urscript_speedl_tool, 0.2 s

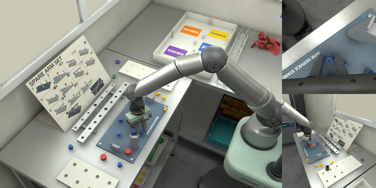R 6 1061 750, 14 97 -22, -85 0 -52, 25. Camera 1089, 0 73 68, 100 0 0

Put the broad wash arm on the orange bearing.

speedl(in_tool([0.007, 0.000, -0.097, 0.00, 0.00, 0.00]), a=5)
rq_move(197)
